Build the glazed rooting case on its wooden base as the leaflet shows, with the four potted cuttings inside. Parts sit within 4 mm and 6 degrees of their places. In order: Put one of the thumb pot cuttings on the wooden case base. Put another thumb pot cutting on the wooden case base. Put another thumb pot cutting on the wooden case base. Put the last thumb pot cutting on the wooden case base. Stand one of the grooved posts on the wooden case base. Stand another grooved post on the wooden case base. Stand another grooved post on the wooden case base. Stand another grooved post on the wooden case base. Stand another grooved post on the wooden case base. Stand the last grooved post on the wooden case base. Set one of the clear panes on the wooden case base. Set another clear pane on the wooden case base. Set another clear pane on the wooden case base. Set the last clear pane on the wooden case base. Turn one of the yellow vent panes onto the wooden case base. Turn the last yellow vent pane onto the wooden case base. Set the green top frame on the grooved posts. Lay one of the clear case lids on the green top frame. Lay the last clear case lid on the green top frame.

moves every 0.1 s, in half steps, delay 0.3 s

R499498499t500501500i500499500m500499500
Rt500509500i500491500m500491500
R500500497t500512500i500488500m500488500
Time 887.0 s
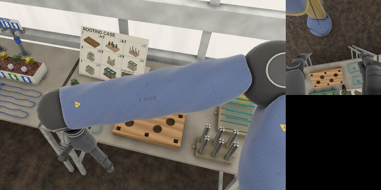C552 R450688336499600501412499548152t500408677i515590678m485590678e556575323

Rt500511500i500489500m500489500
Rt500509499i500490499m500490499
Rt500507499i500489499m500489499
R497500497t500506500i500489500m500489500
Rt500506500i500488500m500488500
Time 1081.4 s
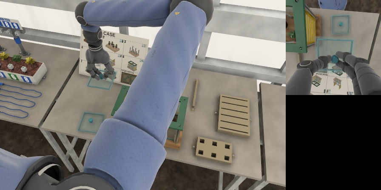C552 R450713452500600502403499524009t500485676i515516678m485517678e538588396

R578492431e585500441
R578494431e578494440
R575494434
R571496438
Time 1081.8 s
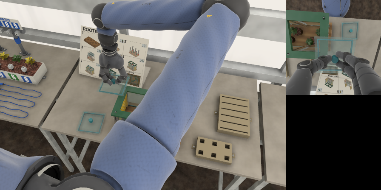C552 R468709438499600502403498525009t500485676i515516678m485517678e557586383

R558506448
R543516462499500501500
R523520478
R507518490e506510494
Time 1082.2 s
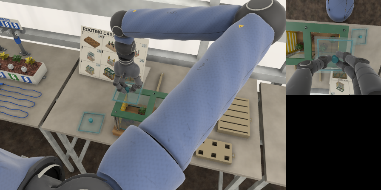C552 R485709425499600502403498525009t500485676i515516678m485517678e572586371

R497510497499500499500
R496500498
hold
hold
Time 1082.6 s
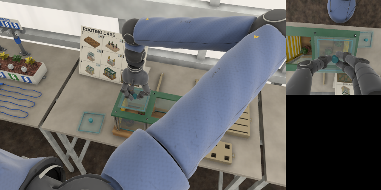C552 R490714421498600501403498525009t500485676i515516678m485517678e575588368

R500508497501502501500
R500518497503504500500
R499520496
R497514497
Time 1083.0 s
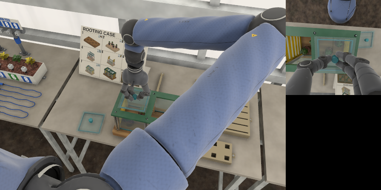C552 R489714421498600501403498525009t500485676i515516678m485517678e576588368

R496512498501500501500
R496508498
R497506497
R499504499
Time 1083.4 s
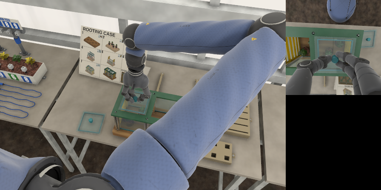C552 R490718421498600502404498527009t500485676i515516678m485517678e576591368

R499502499
hold
hold
R496498498t500509496i500492497m500492497
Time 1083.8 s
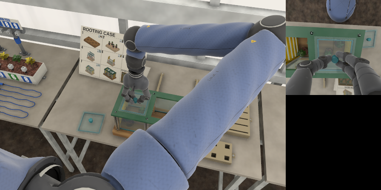C552 R490720421497600502404497527009t500485676i515516678m485517678e576593368

Rt500503499i500497499m500497499
Rt500499500i500501500m500501500
Rt500498500i500502500m500502500
Rt500497500i500503500m500503500
Rt500496500i500504500m500504500
Rt500491500i500509500m500509500
Ri500507500m500507500
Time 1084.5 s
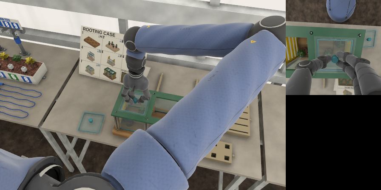C552 R490720421497600503404497527014t500482676i515518678m485519678e576593368

Rm500503500
Ri500501500
hold
hold
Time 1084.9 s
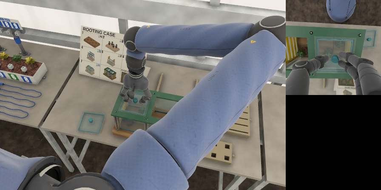C552 R490721421497600503404497527030t500474676i515526678m485527678e576593368

R499476499t500499500i500501500m500501500
R496454498
R490438498t500499500e502464493
R482438498e490460501
R453456500499498499500
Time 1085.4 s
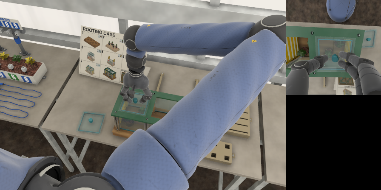C552 R490716421497600503404497527031t500473676i515526678m485526678e577590367

R424482501499496499500
R405504502499494499500
R400522502499494499500e432516565
R398530500499494499500e425520566
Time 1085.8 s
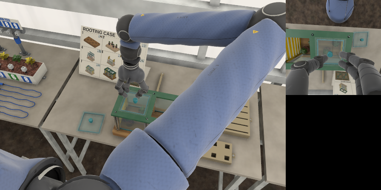C552 R481707420498600503403497526032t500472676i515526678m485527678e571584372

R398532500499494499500e422524563
R401536497500494500500
R404542497500494500500
R408548499501494499500
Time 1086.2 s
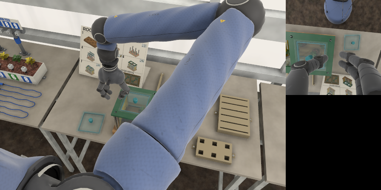C552 R459713421499600501402499521032t500472676i515526678m485527678e553588386

R412558501501494499500e422546546
R422570499500494500500e431552538
R435578498
R451584497500498500500
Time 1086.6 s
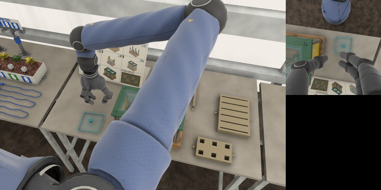C552 R440724421500600501401500517032t500472676i515527678m485527678e535597398

R463584499
R477574499503498500500e474554508
R487562498e484540504
R492542497
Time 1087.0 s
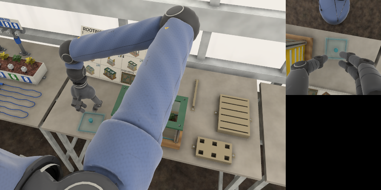C552 R429743421500600500401501515032t500472676i515527678m485527678e523611403

R497526497
R500508500
R499502499
hold
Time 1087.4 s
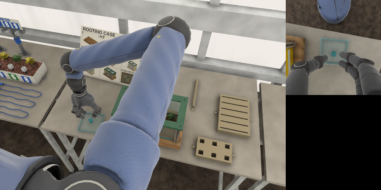C552 R427753421501600501401500514032t500472676i515527678m485527678e520617404

hold
R500516500
R501534501500502500500
R501546501
